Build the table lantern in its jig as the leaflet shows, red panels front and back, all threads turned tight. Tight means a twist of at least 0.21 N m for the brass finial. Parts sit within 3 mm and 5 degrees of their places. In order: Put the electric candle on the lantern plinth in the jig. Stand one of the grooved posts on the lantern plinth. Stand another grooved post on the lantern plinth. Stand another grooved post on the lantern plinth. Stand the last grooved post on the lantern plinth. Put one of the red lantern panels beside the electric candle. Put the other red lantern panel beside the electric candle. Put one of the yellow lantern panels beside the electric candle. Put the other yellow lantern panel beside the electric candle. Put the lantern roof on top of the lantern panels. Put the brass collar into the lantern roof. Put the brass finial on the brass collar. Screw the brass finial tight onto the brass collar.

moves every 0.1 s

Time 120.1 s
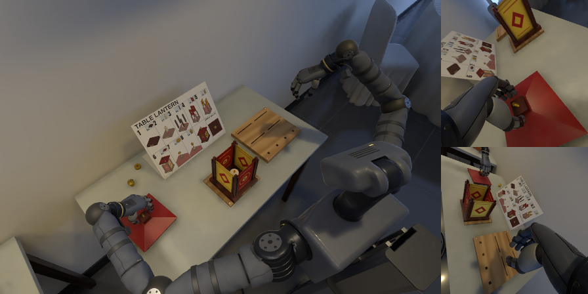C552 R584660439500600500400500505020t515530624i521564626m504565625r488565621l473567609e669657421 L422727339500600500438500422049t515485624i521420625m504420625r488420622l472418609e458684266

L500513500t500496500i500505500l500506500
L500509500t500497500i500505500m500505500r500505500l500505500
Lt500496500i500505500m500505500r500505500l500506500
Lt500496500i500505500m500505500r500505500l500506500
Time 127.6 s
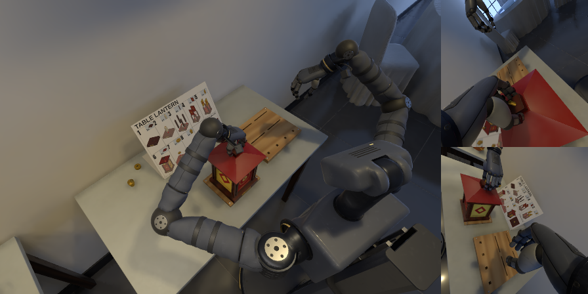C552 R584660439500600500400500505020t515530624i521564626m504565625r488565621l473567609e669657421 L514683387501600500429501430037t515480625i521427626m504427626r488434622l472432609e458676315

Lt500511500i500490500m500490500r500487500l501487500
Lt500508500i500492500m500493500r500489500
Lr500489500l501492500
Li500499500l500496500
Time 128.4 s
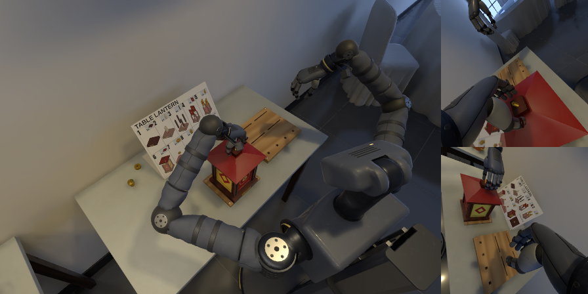C552 R584660439500600500400500505020t515530624i521564626m504565625r488565621l473567609e669657421 L514680388501600500429501430054t515488625i521418626m504419626r488418622l473417609e459674317

L500471500
L500477500
L500487500
L500495500
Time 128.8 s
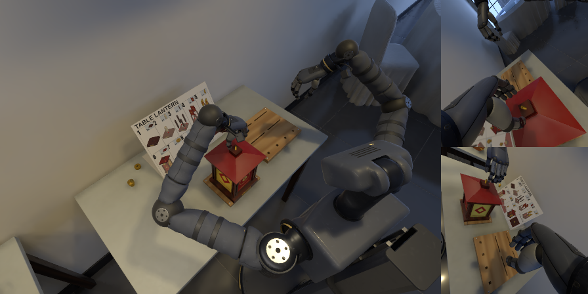C552 R584660439500600500400500505020t515530624i521564626m504565625r488565621l473567609e669657421 L514669387501600500429501430054t515487625i521418626m504419626r488418622l473417609e460669320

hold
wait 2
Lt500502500i500498500m500499500
Lt500508501i501491501m500494500r500509498l501504500
Lt500517500i502486500m501485500r501529483l503525495
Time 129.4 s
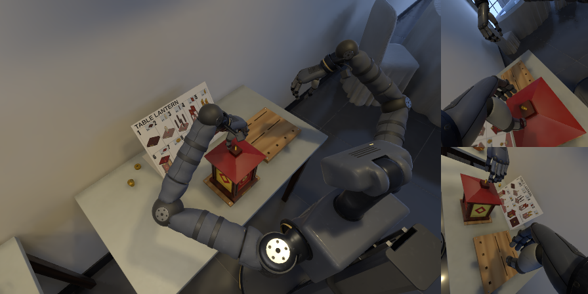C552 R584660439500600500400500505020t515530624i521564626m504565625r488565621l473567609e669657421 L514669388501600500429501430065t515493625i521412627m504415626r488425620l473420609e460668320

Lt500520499i503481499m502480500r502540460l506539479
Lt500516497i502488498m502482499r502527455l505536458
Li501493499r501510465l503517461
Li500496499
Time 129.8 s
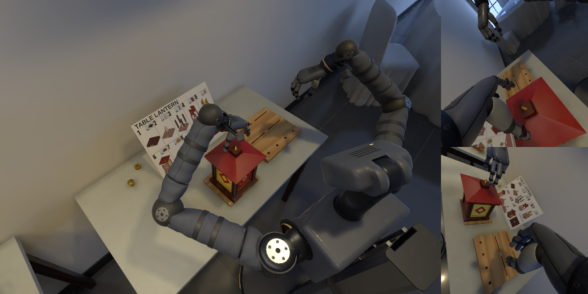C552 R584660439500600500400500505020t515530624i521564626m504565625r488565621l473567609e669657421 L514669388501600500429501430096t515512623i524395625m506394625r490460569l479462566e460668320

Lt500501500l500499491
hold
Ll500499497
Ll501500498 B502500500
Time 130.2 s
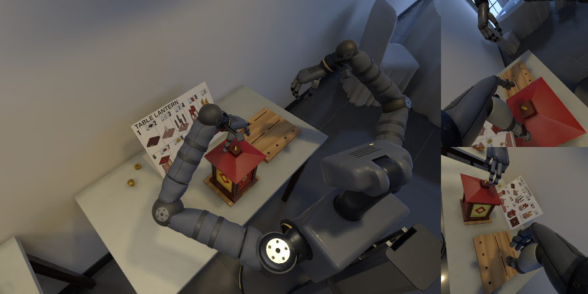C552 R584660439500600500400500505020t515530624i521564626m504565625r488565621l473567609e669657421 L514669388501600500429501430096t515513623i524395625m506394625r490460566l478461561e460668320

B510500500
L500500500 B522500500
B529500502
B524500503
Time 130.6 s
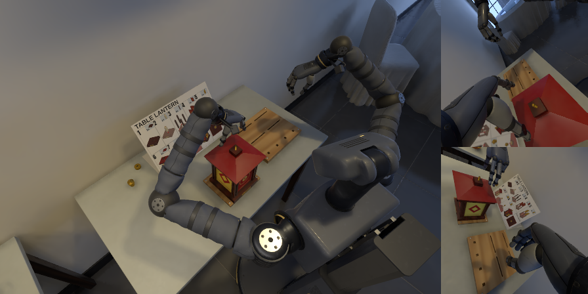C552 R579660448500600500400500506020t515530624i521564626m504565625r488565621l473567609e666657427 L510669396501600500429501430096t515512623i524395625m506394625r490460566l479461559e456668327

hold
hold
hold
hold
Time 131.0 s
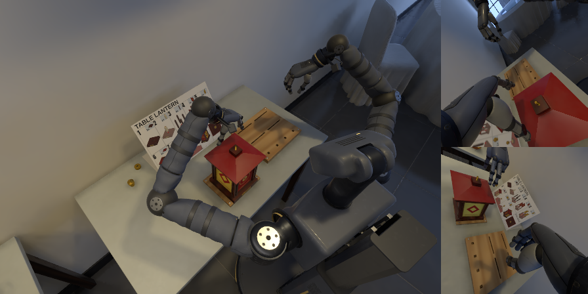C552 R578659448500600500400500505020t515530624i521564626m504565625r488565621l473567609e663657430 L509669395501600500429501429096t515512623i524395625m506394625r490460566l479461559e454668328

hold
hold
hold
hold
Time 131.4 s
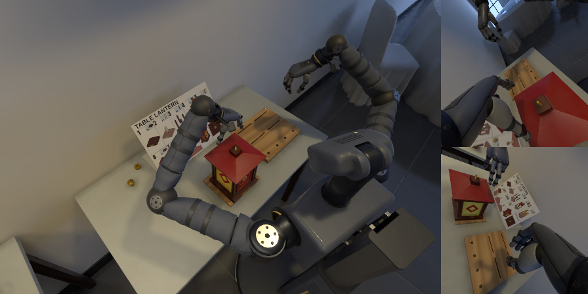C552 R578660449500600500400500505020t515530624i521564626m504565625r488565621l473567609e664657430 L509669397501600500429501430096t515512623i524395625m506394625r490460566l479461559e454668329

hold
hold
L495491502500498500500t500495501i500507501m500506500
L490480501500496500500t500488501i500513501m500513500
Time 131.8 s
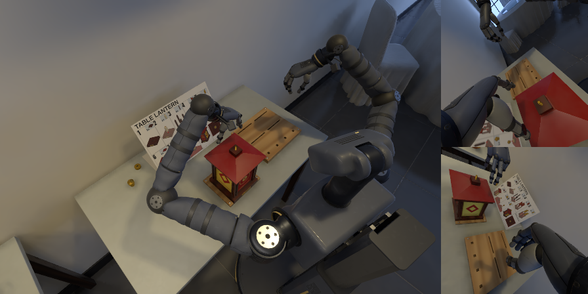C552 R578660449500600500400500505020t515530624i521564626m504565625r488565621l473567609e664657430 L507666397501600500430501428094t515509624i523401626m506397625r490460566l479461559e454668329

L476476501500493500500t500488501m500513500
L461477503500489500500t500487500i500505498m500512500
L451483504500486500500t500488500i500507499m500512500
L447489505500485500500t500489500i500511500m500511500
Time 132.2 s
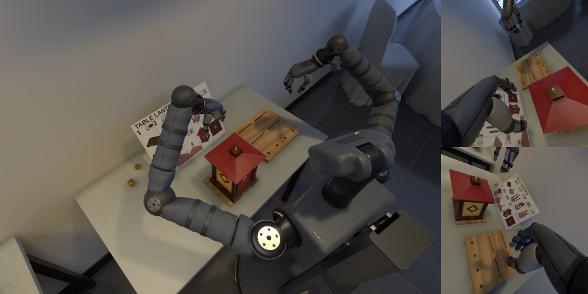C552 R578660448500600500400500505020t515530624i521564626m504565625r488565621l473567609e664657430 L490658398502600500444501417063t515492624i523413625m506415625r490460566l479461559e454663326

L446493505500485501500t500495500i500503500m500502500
L446496505500486501500t501486499i500506500m500506499r500499498l500500498
L446498505500487501500t501500500i500501500m500501500r500499500l500500501e498495491
L446500506500487501500t501491499i500508499m500507499r500500499l500500499e499494493
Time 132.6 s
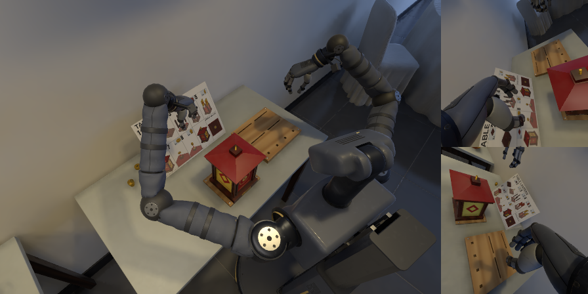C552 R578660448500600500400500505020t515530624i521564626m504565625r488565621l473567609e664657430 L466656401501600500462501407050t515484624i523419625m506420625r490460566l479461559e453661322

L446503506500487501500t500504500i500501500m500500501r500500501l500500501
L446506505500487501500
L447508505500487501500
L447509506500487501500
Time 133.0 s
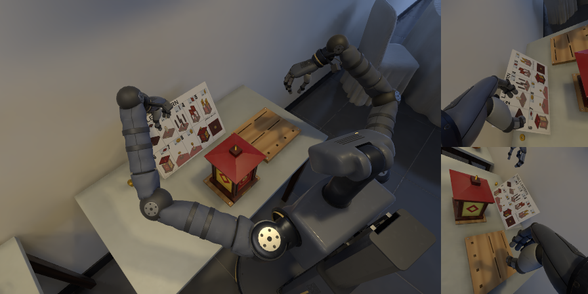C552 R578660448500600500400500505020t515530624i521564626m504565625r488565621l473567609e664657430 L443659403501600500481500402051t515486624i523420626m506420626r490460566l478461560e453660321

L447511506500487501500
L448513506500487501500
L449516506500487501500
L450520506500486501500
